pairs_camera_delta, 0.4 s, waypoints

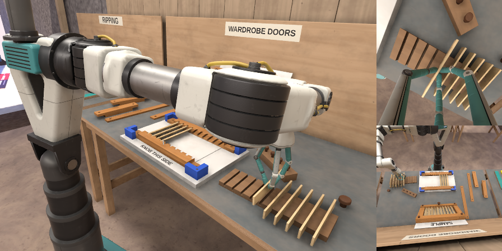R 253 179 776, -1 90 43, 73 30 -62, 6, tips 0 -11 200, 7 4 199, -7 4 199. Base. Camera 549, 0 -91 -42

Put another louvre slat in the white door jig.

position x=-61 y=-69 z=+51 rotation rx=+6.9 ry=-2.6 rz=+6.9 grip=-6 thumb thumb_x=+0 thumb_y=+7 thumb_z=-2 index index_x=-2 index_y=-4 index_z=-1 middle middle_x=+2 middle_y=-4 middle_z=-1 | base forward=+0 left=+0 turn_left=+0.0
